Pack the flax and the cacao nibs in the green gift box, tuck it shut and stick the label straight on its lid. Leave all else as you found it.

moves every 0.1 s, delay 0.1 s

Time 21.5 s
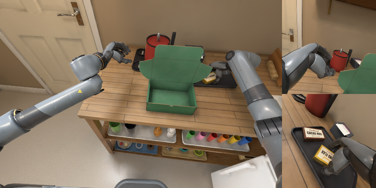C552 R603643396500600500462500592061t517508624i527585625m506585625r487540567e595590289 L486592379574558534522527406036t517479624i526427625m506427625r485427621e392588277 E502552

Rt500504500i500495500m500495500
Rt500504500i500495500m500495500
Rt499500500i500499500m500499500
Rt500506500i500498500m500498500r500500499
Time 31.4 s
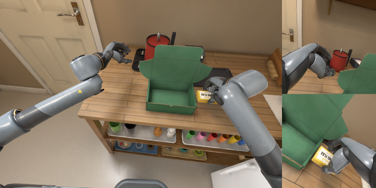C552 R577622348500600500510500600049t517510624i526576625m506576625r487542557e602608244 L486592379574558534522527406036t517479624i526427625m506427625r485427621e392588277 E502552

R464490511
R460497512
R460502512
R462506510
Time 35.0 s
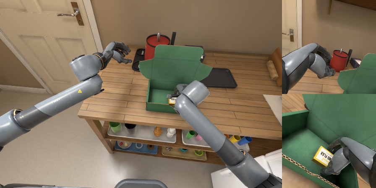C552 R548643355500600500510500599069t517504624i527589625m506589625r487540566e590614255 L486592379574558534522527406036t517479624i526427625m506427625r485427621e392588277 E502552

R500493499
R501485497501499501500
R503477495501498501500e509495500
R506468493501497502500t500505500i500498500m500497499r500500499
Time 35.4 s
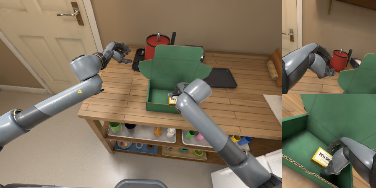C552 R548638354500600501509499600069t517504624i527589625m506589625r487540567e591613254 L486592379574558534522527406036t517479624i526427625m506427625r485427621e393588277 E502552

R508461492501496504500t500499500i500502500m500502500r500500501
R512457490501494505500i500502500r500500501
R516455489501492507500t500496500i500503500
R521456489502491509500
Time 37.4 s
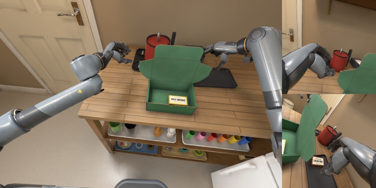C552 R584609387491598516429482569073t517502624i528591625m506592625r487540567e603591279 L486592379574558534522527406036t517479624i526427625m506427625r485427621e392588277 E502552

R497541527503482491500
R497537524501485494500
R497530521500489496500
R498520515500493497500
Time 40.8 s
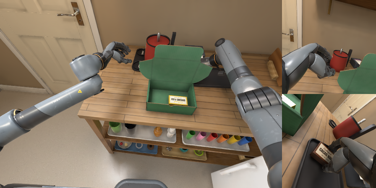C552 R580643402500599517409493541050t517515624i527581625m506581624r487540559e582578304 L486592379574558534522527406036t517479624i526427625m506427625r485427621e392588277 E502552

R511483488503507501500
R518479481506510502500r500501499
R523479475507513503500
R526484469508516504500
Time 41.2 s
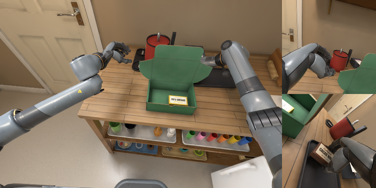C552 R584636398501598522413490549050t517515624i527581625m506581624r487542557e592589291 L486592379574558534522527406036t517479624i526427625m506427625r485427621e392588277 E502552

R527488466508517506500
R527492462508517507500
R524494460508516508500
R518494457507514509500
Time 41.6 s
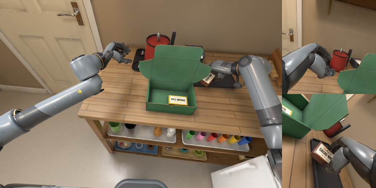C552 R595630384501594533429477567050t517515624i527581625m506581624r487542557e602600267 L486592379574558534522527406036t517479624i526427625m506427625r485427621e392588277 E502552

R510493456505512509500
R498491457502509508500e492514453
R486489460500506508500
R475488466497504506500
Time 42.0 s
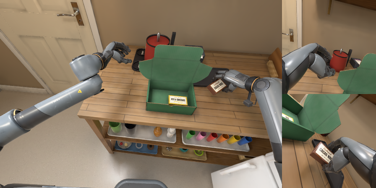C552 R600627366496591540446464576050t517515624i527581625m506581624r487542557e602608244 L486592379574558534522527406036t517479624i526427625m506427625r485427621e392588277 E502552

R467487471494503504500
R460488478491505503500
R456489484490507502500
R453491490489510500500e487510509
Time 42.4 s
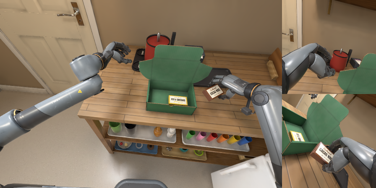C552 R586621352492594534454466582050t516515624i527581625m506581624r487542557e598610233 L486592379574558534522527406036t517479624i526427625m506427625r485427621e392588277 E502552

R451492495489512499500e484511519
R450493500489514497500e484510529
R450495503490515496500e482509537
R450497507491515496500e478508542
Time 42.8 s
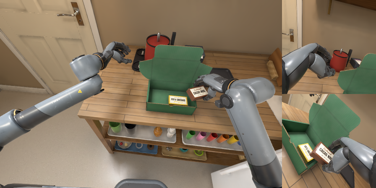C552 R566618349499598519469481593050t516515624i527581625m506581624r487542557e592614240 L486592379574558534522527406036t517479624i526427625m506427625r485427621e392588277 E502552

R450498511493515495500
R450500513496515495500
R452503513497514495500
R458507512499513496500
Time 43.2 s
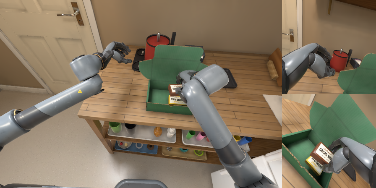C552 R544617352509599508490493599050t516515624i527581625m506581624r487542557e581617258 L486592379574558534522527406036t517479624i526427625m506427625r485427621e392588277 E502552

R466508510500511497500
R478508506501508498500
R488506503501504499500
R496504500501502500500
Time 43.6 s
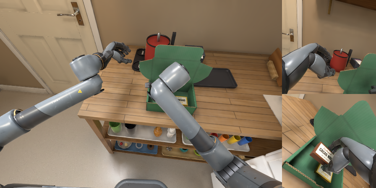C552 R530620356516599505507494600050t516515624i527581625m506581624r487542557e571617268 L486592379574558534522527406036t517479624i526427625m506427625r485427621e393588277 E502552

hold
hold
hold
R500505500
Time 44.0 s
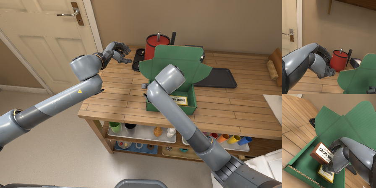C552 R528621356516599506508493599050t516515624i527581625m506581624r487542557e570617268 L486592379574558534522527406036t517479624i526427625m506427625r485427621e392588277 E502552

R500512500
R500521500
R500528501
R501532500
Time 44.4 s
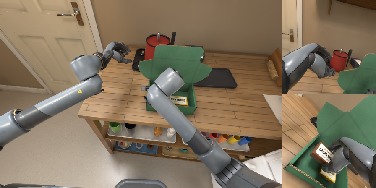C552 R528627357516599506508493599050t516515624i527581625m506581624r487542557e570618266 L486592379574558534522527406036t517479624i526427625m506427625r485427621e392588277 E502552

R501531500
R500526500
R499519500
R500513500
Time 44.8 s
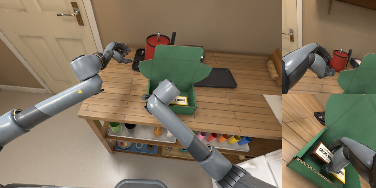C552 R528639357516599506508493599050t516515624i527581625m506581624r487542557e571619261 L486592379574558534522527406036t517479624i526427625m506427625r485427621e392588277 E502552

R500507500t502513498i500493499m500493498r500501500
Rt501505500i500498500m500498500r500501500
R500500499t500499500i500501500m500501500r500499500
Rt500499500i500501500m500501500r500499500
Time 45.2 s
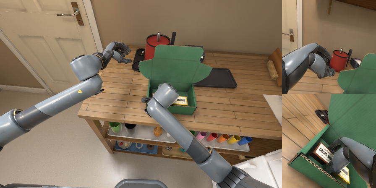C552 R528643357516599506508493599051t517514624i527581625m506581624r486543557e571619260 L486592379574558534522527406036t517479624i526427625m506427625r485427621e392588277 E502552

Rt500499500i500502500m500502500
Rt500498500i500502500m500502500
Rt500493500i501506500m500506500r500500502
Rt500490500i501506500m500507500r500499505
Rt500490500i500504500m500504501r500499505
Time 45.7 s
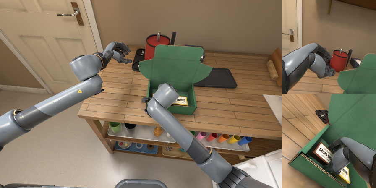C552 R528643356516599506508493599061t516509624i527587625m506587624r487542558e572619260 L486592379574558534522527406036t517479624i526427625m506427625r485427621e392588277 E502552

Rt501493500r500499506
Rt501496499r500499505
hold
Rr500500502
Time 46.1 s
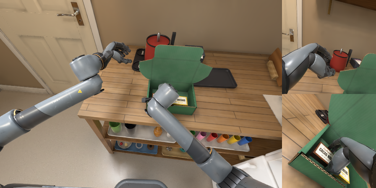C552 R528643356516599506508493599071t517501623i527589625m506589625r487540565e572619260 L486592379574558534522527406036t517479624i526427625m506427625r485427621e392588277 E502552

Rt500502501
Rt500503501
Rt500504501
Rt500504500 Lt500504500i500495501m500498500r500501499
Rt500504500 Lt500514501i501484502m500489501r501513493
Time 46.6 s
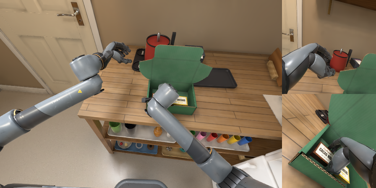C552 R528643356516599506508493599070t517503624i527589625m506589625r487540566e572619260 L486592379574558534522527406036t517479624i526427625m506427625r485427621e392588277 E502552

Lt500525500i502477501m500477501r502529476
Lt500528498i503474497m500472500r502530458
Lt500520497m500478499r501516461
Lr500505475
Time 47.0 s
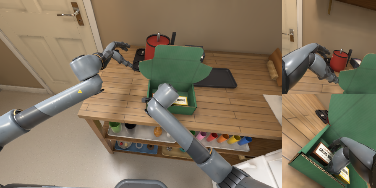C552 R528643356516599506508493599068t517505624i527589625m506589625r487540566e572619260 L486592379574558534522527406091t517507623i529399625m506401626r487459586e392588277 E502552

Rt500501500 Lr500499489
Li500499500r500500494
Lt500499501i500501501m500501500
R500497500
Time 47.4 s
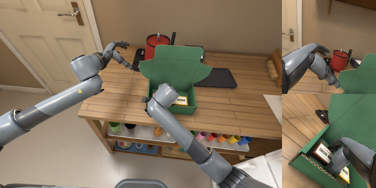C552 R528643356516599506508493599067t517505624i527589625m506589625r487540566e572619260 L486592379574558534522527406096t517513622i529394623m506394625r487459568e392588277 E502552

R500492500e503498503 Lt500498501i499507502m500502500
R500482499502501500500i500499500e503498504 L501499499502499500500t500493502i499511501m500507500
R502473497504502500500t500502500i500498500m500497500 L503498497504498501500t500489501i499511500m500511500
R504463495506503500500t500505500i500496500m500495500 L509494492508497502500t500488501i499507499m500511500
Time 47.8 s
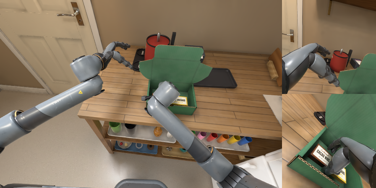C552 R528638356516598508509491599067t517506624i527589625m506589625r487540567e572619261 L486592379573558536523529407090t517508623i528405626m506399625r487460567e393589277 E502552

R507456493507505501500t500507500i499493500m500493500 L515488487513496503500t500491500i499508499m500511500
R513453490511507502500t500511500i499489500m500489500 L523482482516494506500i499511500m500511500
R518455488514508504500t500510500i499489500m500489500 L528478480516491510500t500495499i499511500m500512500e527523503
R524460486516509505500t500503500i500499500m500497499 L533475478515489512500t500491500i499511500m500512500e530516514
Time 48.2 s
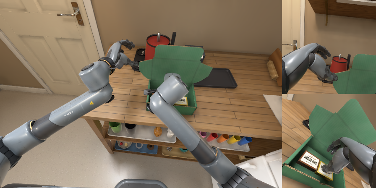C552 R533619353515597520518477596047t517515624i526579625m506579625r487540567e573619260 L493585374566554552527548416065t517497624i527417625m506414625r487460567e400599274 E502552

R530465486518510506500t500499500i500498500m500498500 L536474478513488514500t500490500i500505500m500511500e534510524
R535471489520511509500t500502500i500497500m500498500e519500466 L540475481509488517500t500491500i500505500m500506500e541503534
R539478493520510511500t500506499i500495499m500495499r500500499 L542477485505489518500t500491500m500504500e549495540
R543484498520509512500t500501500i500498500m500498500r500500501 L543481492500491519500t500497499i500504499m500503499r500500499e553488541
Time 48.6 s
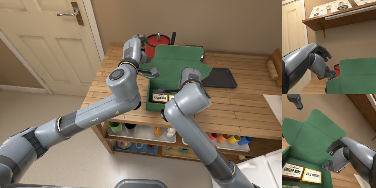C552 R546604349508589544535456583040t517518624i526574625m506574625r487540566e579620249 L507574366542556571528567431044t517486624i526425625m506426625r487460567e415603284 E502552

R546489503519508514500t500503500i500498500m500498500r500500501 L543485498495493520500t501484497i499510498m500509497r500500497e556482539
R547490509516505515500t500500501i500500501m500501500 L541487506491497520500t500497500i500501500m500499500r500500499e554476534
R547490513514502515500i500501500 L538490513487500518500t500491499i500503500m500503500e549473528
R545488515511498513500t500499500i500501500 L532491518484503516500t499504501i500495501m500496501r500500502e540468525
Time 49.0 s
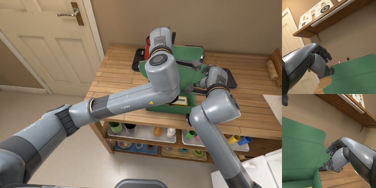C552 R565598352495576565553447566035t517521624i526573625m506572624r487540567e584618233 L525569366518571568513567427029t517476623i526431624m506430624r487460565e438596301 E502552

R542486516508493512500 L528492519482506514500e529460525
R533485518505487511500 L523494517484507511500e518459522
R525486520503484511500 L518496513486506508500e512465516
R517490521500483510500 L512498508490505504500e507476510
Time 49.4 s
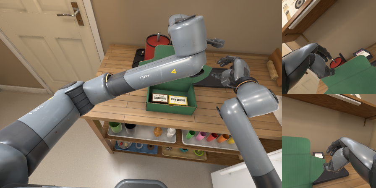C552 R580592360473566570554451568037t517520624i526573625m506573624r487540567e594612230 L536567372506588548494548413035t516479624i526427625m506428624r487460567e451580311 E502552

R512495520498485509500 L507499504494504502500e502485506
R508498516498490508500 Le499493503
R505499511499495505500
R502500505499498503500
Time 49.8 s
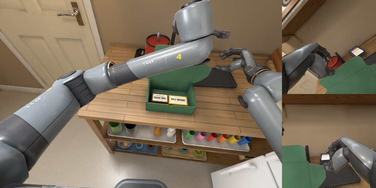C552 R584590367452563561546458578037t517520624i526573625m506573624r487540567e610600234 L539567374504591541489541409035t516479624i526427625m506427624r487460567e453572314 E502552

hold
hold
L500503499i500501500
R500500501 L501507498499500500500t500498500i500503500m500502500
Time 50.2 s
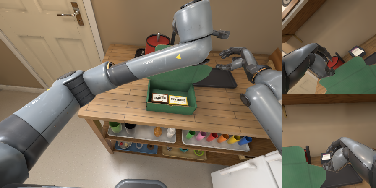C552 R585590368450562561546460579037t517520624i526573625m506573624r487540567e611599235 L539567374505591541489541409035t516479624i526427625m506427624r487460567e453573314 E502552

L502514497t501493499r500500499
R500500500 L502518497t500497500r500500499
L501519497t500497500i500502500m500501500
L500518498t501491498i500506499m500505499r500500498
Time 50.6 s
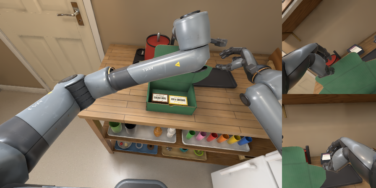C552 R585590368450562561546460579037t517520624i526573625m506573624r487540567e611599235 L540573372505592540489540409029t517475623i526430625m506429624r487460566e453575313 E502552

L499513500t500499500i500501500m500501500r500500501
L499508500t500494499i500504499m500503499r500500499
L500504500t499503501i500501500m500501501r500500501
Lt500499501i500504501m500503501r500500501
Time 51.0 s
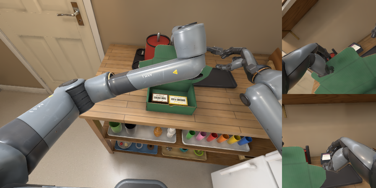C552 R585590368450562561546460579037t517520624i526573625m506573624r487540567e611599235 L540578372505592540489540409020t517470623i525434624m506432624r487460566e452578312 E502552

Lt500499501i500503501m500503501
Lt500497500i500505500m500505500
Lt500496500i499507500m500505500
Lt500496500m500505500
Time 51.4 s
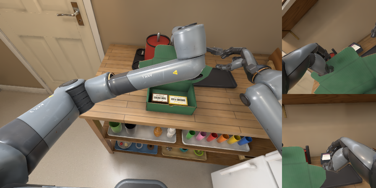C552 R585590368450562561546460579037t517520624i526573625m506573624r487540567e611599235 L540578372505592540489540409014t517469623i525439625m506437625r487460567e452579312 E502552

Lt500496500i499506500m500505500
Lt500496500i499507499m500505500
Lt500496500m500506500
Lt500496500i500502500m500506500
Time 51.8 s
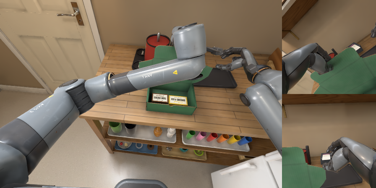C552 R585590368450562561546460579037t517520624i526573625m506573624r487540567e611599235 L540578372505592540489540409003t517464624i524446625m506443625r487460567e452579312 E502552

Lt500496499i500503499m500502499
Lt501487495i499509497m500505497r500500498
Lt503478490i499513494m500509494r500500497
L500500500501500500500t503475489i499514494m500510494r500500497
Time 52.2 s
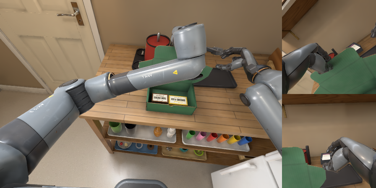C552 R585590368450562561546460579037t517520624i526573625m506573624r487540567e611599235 L540578372505592540489540409000t517462623i524447625m506446624r487460566e452579312 E502552

L499500498503500500500i499515493m500511494r500500497
L499500495505500499500i499515494r500500497
L499501491508500499500t504476490r500500497
L498502487511500499500m500510495r500500497
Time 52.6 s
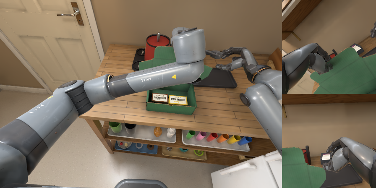C552 R585590368450562561546460579037t517520624i526573625m506573624r487540567e611599235 L540578371506589545489545411000t516462623i524447625m506447624r487460562e451579311 E502552

L498504485514500499500e487507497
L498505485516500498500r500499497e486506497
L498508484519501498500
L498510484521501498500
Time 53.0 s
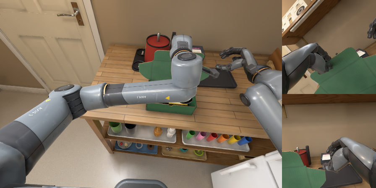C552 R585590368450562561546460579037t517520624i526573625m506573624r487540567e611599235 L539579365508577563491563423000t516461623i524447625m506447624r487459558e446583310 E502552

L498513484522500498500r500499499
L498516485523500498500e491507496
L498520487522500498500e494505497
L498522490520500498500
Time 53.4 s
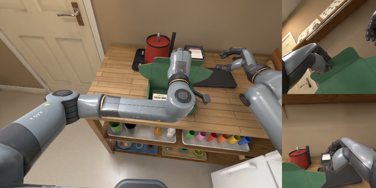C552 R585590368450562561546460579037t517520624i526573625m506573624r487540567e611599236 L538582358511552585494586449000t516461623i524447625m506447624r487458557e441586308 E502552

L499523494518500499500
L499523497516500499500t504478490i499517492m500511494r500499500
L499520499512500499500
L499515500508500499500t503483493i499513495m500508496
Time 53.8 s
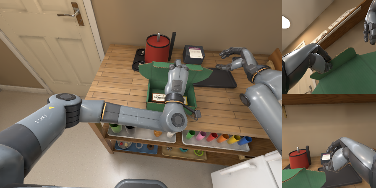C552 R585590368450562561546460579037t517520624i526573625m506573624r487540567e611599236 L538589355512527595497596473000t517460623i524447625m506447624r486457557e441589307 E502552

L500512502t501494498i500504499m500502499
L500511503501500500500t500500499i500499501m500499501r500501500
L500513503t500501500i500498500m500498501
L500515504500499501500t500499500i500501499m500501500
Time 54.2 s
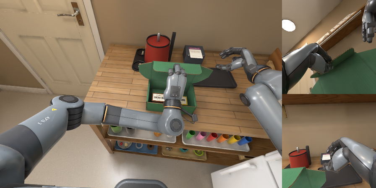C552 R585590368450562561546460579037t517520624i526573625m506573624r487540567e611599236 L538593354513521597498598479001t517462623i524444627m506444625r486458557e442590306 E502552

L500516504t500501500i500501499m500501499e504502499
L500516504t500503500i500496499m500497499
L500515504499500500500t500509500i501487497m500490499r500501504
L500514504t501512499i501490495m500488498r500502506
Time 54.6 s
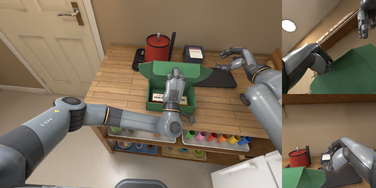C552 R585590368450562561546460579037t517520624i526573625m506573624r487540567e611599236 L538599355512520597497598480009t516466623i525440627m506440625r487458557e444591305 E502552

L500511503t500508500i501488495m500491498r500502506
L499507502t500502500i501492498m500496499r500500505
L499500498r500500504
L499495494i500502502m500504500
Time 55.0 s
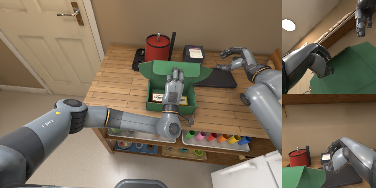C552 R585590368450562561546460579037t517520624i526573625m506573624r487540567e611599235 L538602355513520597497598480032t517475623i526426622m506425624r487460565e444593304 E502552

L499494493i499506503m500506500
L499494494i499508502m500507499
L499495495i499507501m500507499
L498494494t500502500i500503500m500503499
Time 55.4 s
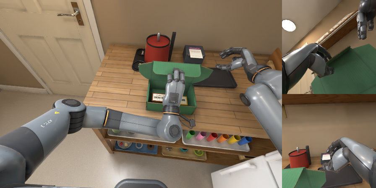C552 R585590368450562561546460579037t517520624i526573625m506573624r487540567e611599235 L537599352512521597497598479027t517474623i526430625m506430624r487460566e443593304 E502552

L495490489499499500500m500501500
L491486484496499499500t500504500i500499499m500498500e491498501
L482483484490499498500t500504501i500497500m500496501e482498500
L473480487484498496500t500503500i500496500m500496500e473499497
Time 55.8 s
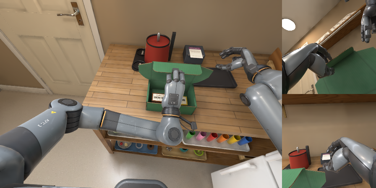C552 R585590368450562561546460579037t517520624i526573625m506573624r487540567e611599235 L534594346512526596498597474029t517477623i526431624m506431624r487460566e440592304 E502552

L468476493480499492500t500502500m500497500e469499494
L467473499479501489500m500499500
L467474507481502486500
L466478515483501483500
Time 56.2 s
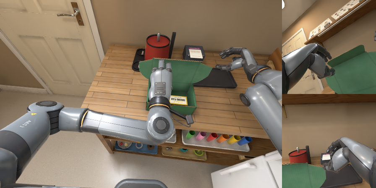C552 R585590368450562561546460579037t517520624i526573625m506573624r487540567e611599235 L521585344518551584510584447035t517479624i526427625m506427624r487460566e427592302 E502552

L465485522485501482500e464496486
L464491527487501482500e462493484
L466495533486502482500e465491483
L469499537485504483500e467490482
